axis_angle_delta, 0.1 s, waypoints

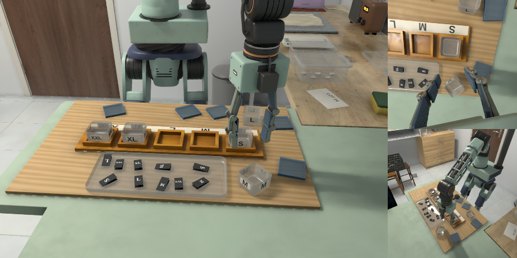R 615 241 99, -1 -1 -100, -28 96 -1, 66. Base. Camera 1174 122 492, -83 0 -56, 0 100 0

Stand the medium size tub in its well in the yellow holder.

position: 6.2 0.6 -1.6; rotation: 0.02 0.00 1.00 18.8
base: 0.0 0.0 0.0
